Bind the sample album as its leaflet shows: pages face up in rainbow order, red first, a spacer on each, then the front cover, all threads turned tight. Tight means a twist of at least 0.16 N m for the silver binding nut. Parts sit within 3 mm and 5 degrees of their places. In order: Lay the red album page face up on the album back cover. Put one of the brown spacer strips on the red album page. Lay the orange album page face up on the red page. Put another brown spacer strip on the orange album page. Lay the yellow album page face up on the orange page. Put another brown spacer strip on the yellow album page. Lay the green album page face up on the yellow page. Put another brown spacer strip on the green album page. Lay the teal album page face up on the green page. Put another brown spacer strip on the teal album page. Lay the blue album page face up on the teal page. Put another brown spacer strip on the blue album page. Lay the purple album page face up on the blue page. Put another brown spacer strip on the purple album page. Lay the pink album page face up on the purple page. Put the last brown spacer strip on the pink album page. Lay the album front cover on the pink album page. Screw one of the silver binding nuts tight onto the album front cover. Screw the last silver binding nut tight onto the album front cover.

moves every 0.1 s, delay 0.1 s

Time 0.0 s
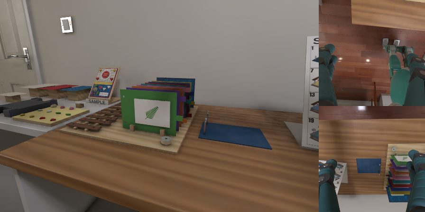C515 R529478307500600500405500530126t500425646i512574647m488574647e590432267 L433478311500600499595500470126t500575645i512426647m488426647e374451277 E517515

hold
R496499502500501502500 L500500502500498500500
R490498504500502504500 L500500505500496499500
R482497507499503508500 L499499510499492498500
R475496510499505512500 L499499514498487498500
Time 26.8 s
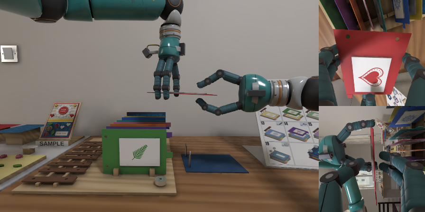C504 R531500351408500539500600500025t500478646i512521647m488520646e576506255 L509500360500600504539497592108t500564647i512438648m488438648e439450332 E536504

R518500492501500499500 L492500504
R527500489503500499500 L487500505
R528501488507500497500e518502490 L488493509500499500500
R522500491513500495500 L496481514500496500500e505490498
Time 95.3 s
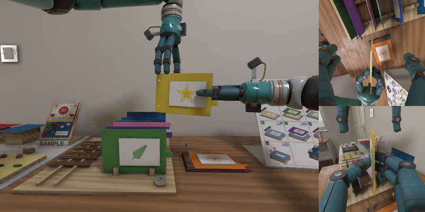C504 R531500352408500539539500592000t500492645i512509646m488509647e573507256 L509486361498600496538504592124t500571646i512429646m488430647e445446331 E536504

Lt500502500m500499500
hold
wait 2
L500496500
L500490500
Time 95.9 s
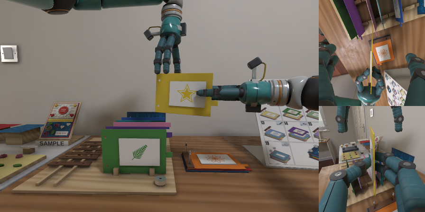C504 R531500352408500539539500592000t500492645i512509646m488509647e573507256 L509486361498600496538504592126t500573646i512428646m488429647e445446331 E536504

L500487500500501500500
L499488500500502500500
R500500500494500503500 L499491500501502499500
R500500500483500508500 L499495500501502499500
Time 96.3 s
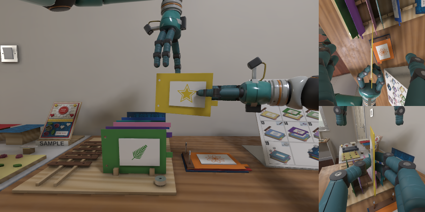C504 R531500352408500539539500592000t500492645i512509646m488509647e573507256 L509481361498600496539504592126t500573646i512428646m488429647e446444331 E536504

R500500500472499512500 L499499500501503499500
R500500500462499516500 L500500500501504500500
R500500500456500519500 L500500500502504500500
R500500500455500519500e505498498 L500500500502503499500
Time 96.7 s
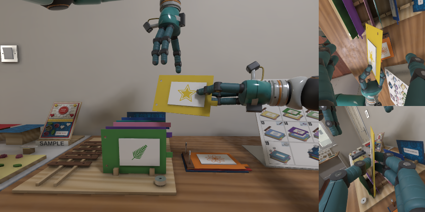C504 R531500352408500538535542584000t500492645i512509646m488509647e573506256 L509480361499600498544502590126t500573646i512428646m488429647e445444330 E536504

R500499500455500519500i500490496 L499502500501502499500
R500499500455500519500 L498508501
R500501500459500518500 L499513501500501500500
R500500500466500515500 L499516501
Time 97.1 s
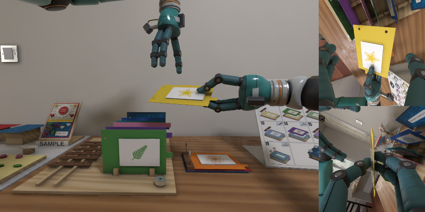C504 R531500352408500539512595528000t500492645i512509646m488509647e575506256 L508482361500600500547500588126t500573646i512428646m488429647e443445331 E536504

R500500500477500510500 L499517501e494503500
R500500500490500504500 L499517501
L499515500
L499514500
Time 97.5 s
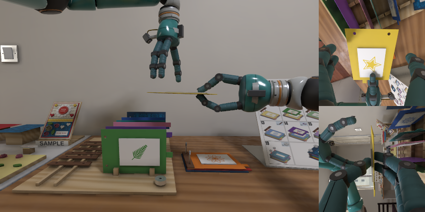C504 R531500352408500539500600500000t500492645i512509646m488509647e575506255 L508488361500600500547500588126t500573646i512428646m488429647e441446331 E536504

L499511500
hold
hold
hold
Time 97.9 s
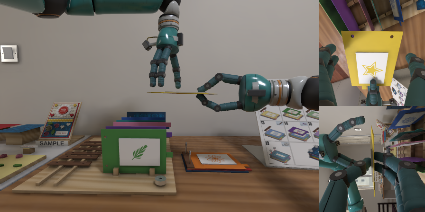C504 R531500352408500539500600500000t500492645i512509646m488509647e575506255 L508493361500600500547500588126t500573646i512428646m488429647e440448331 E536504

L502506500501498502500
L503512500501497503500
L503515500501498503500
L502514500
